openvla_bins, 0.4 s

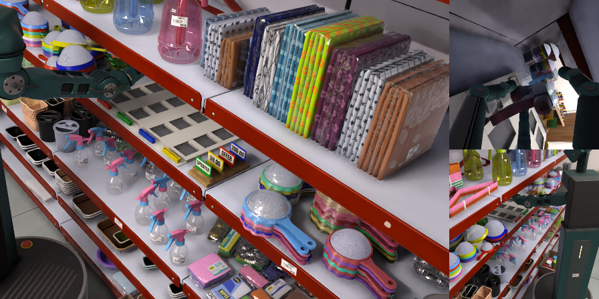R -24 -230 1847, 81 55 -21, -26 1 -97, 67, tips 0 -24 152, 63 37 152, -24 14 154. Base. Camera 1315, 12 -82 -56

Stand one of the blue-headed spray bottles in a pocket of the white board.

129 129 128 128 128 128 120 128 121 128 128 128 128 121 132 129 128 128 128
